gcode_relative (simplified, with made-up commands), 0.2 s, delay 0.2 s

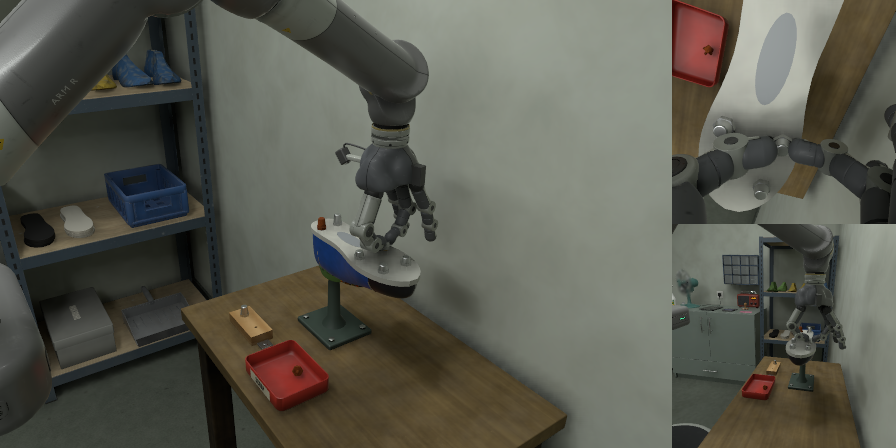R 692 -19 225, 0 0 -100, 98 22 0, 8, tips 0 -18 158, 30 98 176, 0 14 161, -30 94 176. Camera 128 -649 644, 54 73 -41, 81 -59 0

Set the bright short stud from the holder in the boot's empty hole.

G91 G1 X-0.1 Y-1.4 Z-0.1 A0.0 B0.0 C-23.2 S0.0
M100 (index) 0.0 -1.4 0.0
